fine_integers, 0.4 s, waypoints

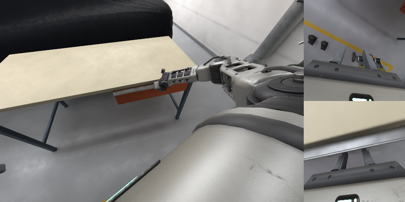R 542 -429 122, 47 -17 -87, -34 -94 0, 41. L 350 276 394, 26 -2 -97, -7 -100 0, 50. Base. Head -35 52. Camera 103 -45 704, 51 -36 -78, -58 -81 0
54162,-42877,12172,29048,-5094,7731,4104,34970,27608,39360,31052,-1056,4083,5026,0,0,0,-6195,8999

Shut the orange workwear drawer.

47389,-41340,13163,29282,-5108,7182,6348,34909,27636,39387,31044,-1053,4101,5026,0,0,0,-6191,8998
